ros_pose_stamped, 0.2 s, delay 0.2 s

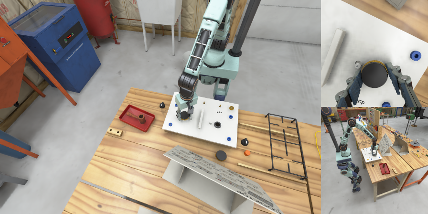R 470 -100 943, -1 0 -100, 64 -77 -1, 54. Base. Camera 940 -48 1717, -52 -22 -82, -29 95 -6
pose: {position: {x: 0.4698, y: -0.0996, z: 0.9431}, orientation: {x: -0.941, y: -0.338, z: 0.004, w: 0.001}}
gripper: {position: 0.0541}
base: {forward: 0.0000, left: 0.0000, turn_left: 0.000}

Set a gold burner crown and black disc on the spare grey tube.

pose: {position: {x: 0.4699, y: -0.0997, z: 0.9431}, orientation: {x: -0.941, y: -0.338, z: 0.004, w: 0.002}}
gripper: {position: 0.0715}
base: {forward: 0.0000, left: -0.0001, turn_left: 0.000}
